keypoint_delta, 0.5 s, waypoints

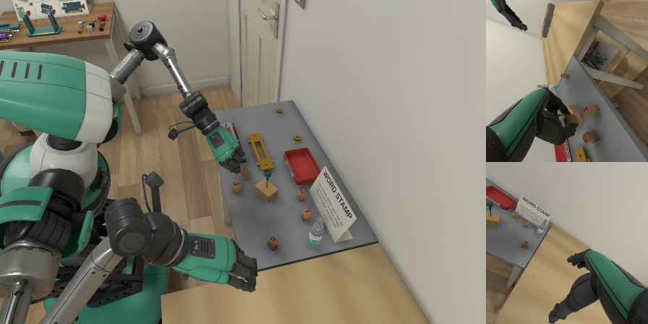R -54 539 242, 0 100 0, 100 0 10, 96, tips 15 -12 123, 21 106 124, 4 106 125, -13 107 122, -28 104 102. L -30 671 627, 48 87 15, -31 1 95, 7, tips 15 -30 124, 16 -60 125, 6 -45 63, -10 -43 56, -22 -42 51. Camera 765, -1 72 69, 100 1 0

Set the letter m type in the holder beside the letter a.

R500500500500500500500499500 L511499528450501547465501575t502486496i502513495m500500500r500500500l500500500
